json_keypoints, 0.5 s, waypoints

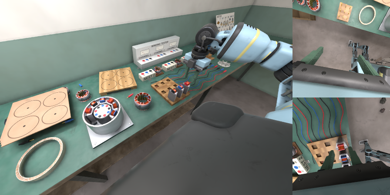R 414 -508 132, 0 0 -100, -100 2 0, 44. L 279 432 434, 0 0 -100, 0 -100 0, 110. Base. Head -36 48. Camera 193 -46 464, 54 -39 -74, -59 -81 0
{"right": {"points": [414.1, -507.8, 251.9, 445.6, -508.2, 131.8, 381.9, -506.8, 132.0]}, "left": {"points": [278.6, 432.4, 553.6, 278.9, 367.4, 433.6, 278.9, 497.4, 433.6]}, "base": [0.0, 0.0, 0.000], "head": [-0.628, 0.838]}

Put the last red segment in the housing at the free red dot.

{"right": {"points": [413.9, -506.4, 220.5, 445.5, -506.9, 100.5, 381.7, -505.7, 100.6]}, "base": [-0.1, -0.2, 0.000]}
